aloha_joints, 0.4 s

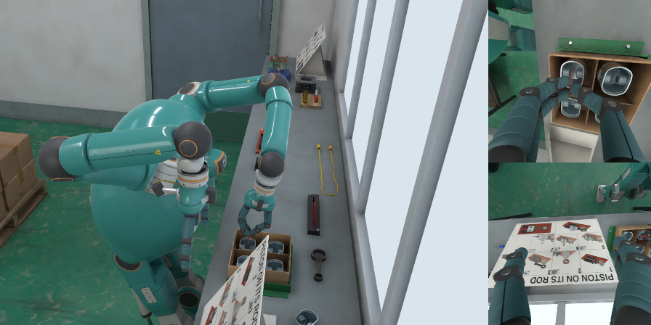R joints 80 142 -52 108 126 -105 -92, 203 -526 337, 0 0 -100, 0 100 0, 126, tips 0 -75 146, 12 74 147, -12 74 147. L joints 131 11 -100 86 -49 64 86, 298 -161 103, -19 1 -98, 98 1 -19, 0, tips 0 9 145, 12 -6 146, -12 -6 146. Torso joints 462. Base. Camera 374 -1322 982, -8 87 -49, 99 12 5
[2.290, 0.195, -1.740, 1.500, -0.850, 1.124, 1.507, 0.00, 0.000, 0.009, 0.145, 0.012, -0.006, 0.146, -0.012, -0.006, 0.146, 1.399, 2.479, -0.910, 1.884, 2.191, -1.824, -1.612, 1.00, 0.000, -0.075, 0.146, 0.012, 0.074, 0.147, -0.012, 0.074, 0.147, 0.462, 0.000, 0.000, 0.000]

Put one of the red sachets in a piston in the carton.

[2.244, 0.160, -1.782, 1.498, -0.888, 1.069, 1.513, 0.00, 0.000, 0.002, 0.141, 0.012, -0.001, 0.144, -0.012, -0.001, 0.144, 1.398, 2.479, -0.910, 1.884, 2.191, -1.824, -1.612, 1.00, 0.000, -0.075, 0.146, 0.012, 0.074, 0.147, -0.012, 0.074, 0.147, 0.462, 0.000, 0.000, 0.000]
